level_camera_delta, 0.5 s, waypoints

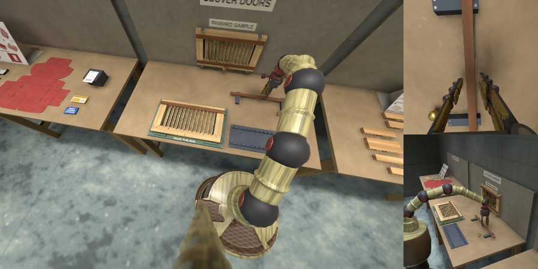R 473 809 676, 0 100 0, 19 0 98, 42. Base. Head 11 66. Camera 851, 0 92 40, 100 0 0

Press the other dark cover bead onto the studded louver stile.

R500507500501500500460 B500500500
